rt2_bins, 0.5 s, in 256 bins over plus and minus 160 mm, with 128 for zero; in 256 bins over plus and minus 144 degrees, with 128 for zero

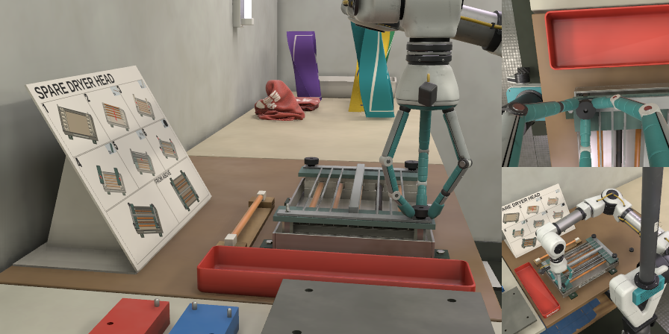R 344 205 67, 0 0 -100, 86 -51 0, 21, tips 0 -16 199, 15 8 199, -15 9 199. Camera 368 1149 325, 22 -95 -21, -97 -23 0

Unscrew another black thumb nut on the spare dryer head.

0 128 128 128 128 128 181 247 128 129 128 127 128 127 128 128 128
